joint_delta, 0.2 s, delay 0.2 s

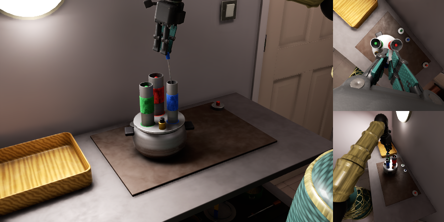R joints 149 21 56 81 137 84 29, 739 -39 401, 21 7 -97, 29 -96 -1, 12. Torso joints 403. Base. Camera -68 653 702, 67 -59 -45, -66 -75 -2

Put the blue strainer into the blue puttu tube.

R520549482636439373563488 B500500500
